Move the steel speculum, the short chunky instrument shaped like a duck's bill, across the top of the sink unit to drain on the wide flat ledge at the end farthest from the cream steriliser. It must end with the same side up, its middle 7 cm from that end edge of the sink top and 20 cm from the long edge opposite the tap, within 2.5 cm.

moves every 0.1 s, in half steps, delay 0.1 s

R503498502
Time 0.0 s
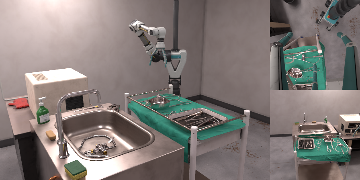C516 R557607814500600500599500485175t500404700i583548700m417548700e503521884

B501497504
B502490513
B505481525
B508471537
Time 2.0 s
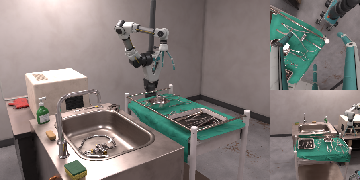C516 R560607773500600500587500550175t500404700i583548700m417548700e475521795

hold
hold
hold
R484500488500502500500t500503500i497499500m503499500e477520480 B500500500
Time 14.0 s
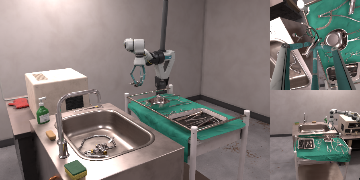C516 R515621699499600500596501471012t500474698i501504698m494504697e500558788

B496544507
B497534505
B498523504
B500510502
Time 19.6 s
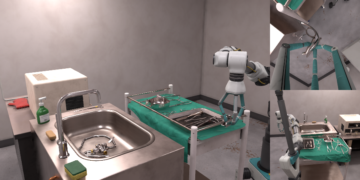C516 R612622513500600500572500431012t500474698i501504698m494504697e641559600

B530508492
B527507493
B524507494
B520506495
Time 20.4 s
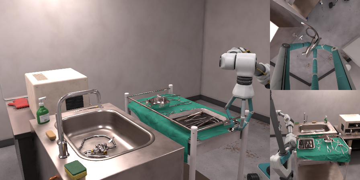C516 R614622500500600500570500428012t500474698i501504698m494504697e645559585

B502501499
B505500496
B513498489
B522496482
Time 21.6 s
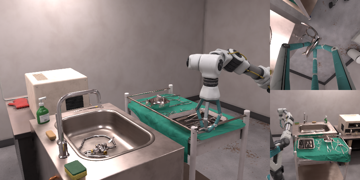C516 R568622500500600500547500412012t500474698i501504698m494504697e623559574

B568487444
B568488444
B567488445
B564488447
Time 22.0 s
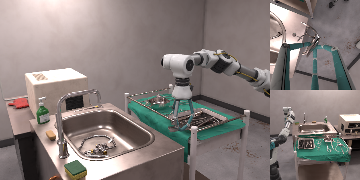C516 R543623505500600500533500406012t500474698i501504698m494504697e607559569

B561489449
B557490453
B552491457
B545492462
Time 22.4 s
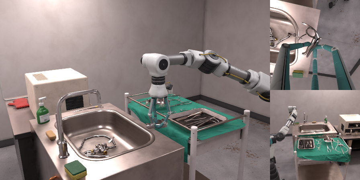C516 R518623515500600500518500402012t500474698i501504698m494504697e594559568

B538493468
B531495474
B523496481
B515498488
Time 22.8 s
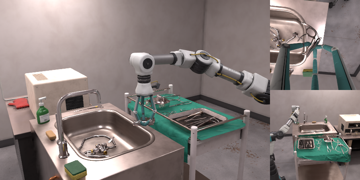C516 R508623521500600500511500401012t500474698i501504698m494504697e586559569

hold
hold
hold
hold
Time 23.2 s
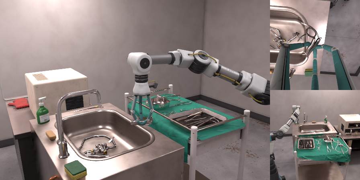C516 R508622522500600500510500401012t500474698i501504698m494504697e585558569

hold
hold
hold
hold
R506514495
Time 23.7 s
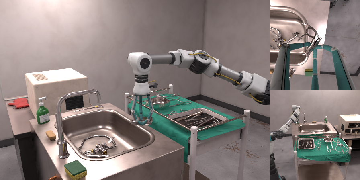C516 R507622521500600500510500401012t500474698i501504698m494504697e585559568

R508534489
R509558482
R509576474
R510594470
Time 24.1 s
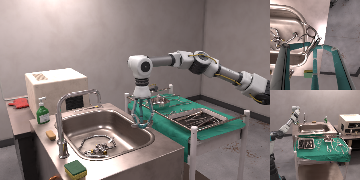C516 R508629519500600501510501401012t500474698i501504698m494504697e584561569

R511608468
R511606476
R509598484
R508578493
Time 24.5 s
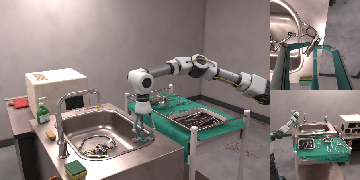C516 R509649514500600501510501401012t500474698i501504698m494504697e582566568

R507560498
R506542499
R504524501
R504510501
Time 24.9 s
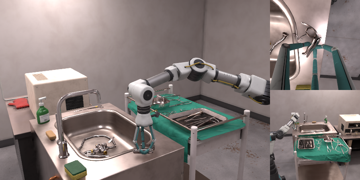C516 R509658514500600501510501401012t500474698i501504698m494504697e581569568

hold
hold
hold
R504498501t500513496i485489492m515491493
Rt500499500i500500501m500500501
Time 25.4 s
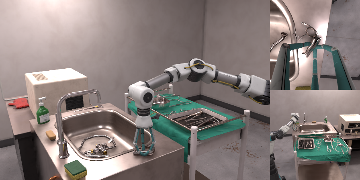C516 R509658514500600500510500401012t500474698i501504698m494504697e581569568

Ri501500500m499500500
Rt500499500i501501500m499501500
Rt500499500i501501499m499501499
Rt500498500i502501500m498501500
Rt500491501i513506500m488507501
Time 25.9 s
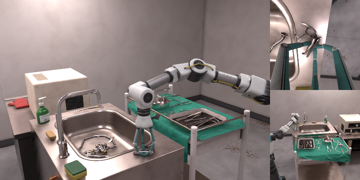C516 R509659514500600501510501401019t500470698i504506698m491505698e581569567

Rt500485501i523511501m480511502
Rt500489501i523510501m483510501
Rt500497500m490506500
Rt500502500m496502500
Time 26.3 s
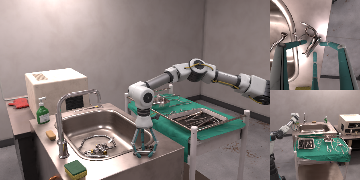C516 R509659514500600501510501401059t500457699i527516700m472516699e581569567

Rt500503500
Rt500504500
Rt500504500
Rt500504500
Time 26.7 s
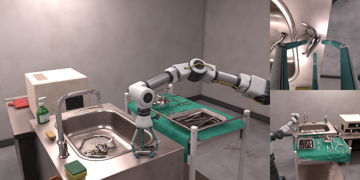C516 R509659514500600500510501401059t500462699i530517700m470517699e581569567

Rt500503500
R504490501t500499500i503502500m497502500
R504482501
R504466501
R504452501498500499500e501500496
